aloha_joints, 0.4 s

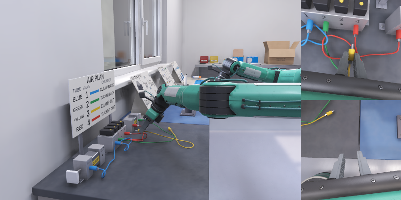R joints 54 77 -43 125 -105 78 30, 536 -371 161, 49 13 -86, 25 -97 0, 28. L joints 89 5 -98 61 -118 65 65, 810 -32 66, 56 0 -83, -1 -100 0, 13. Torso joints 482. Camera 451 945 430, 30 -93 -21, -95 -31 -1
[1.547, 0.087, -1.707, 1.069, -2.059, 1.134, 1.127, 0.11, 0.942, 1.338, -0.745, 2.185, -1.834, 1.359, 0.528, 0.25, 0.482]

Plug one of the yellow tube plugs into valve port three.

[1.509, 0.049, -1.709, 0.887, -2.059, 1.090, 1.077, 0.00, 0.940, 1.339, -0.744, 2.186, -1.834, 1.358, 0.527, 0.25, 0.482]
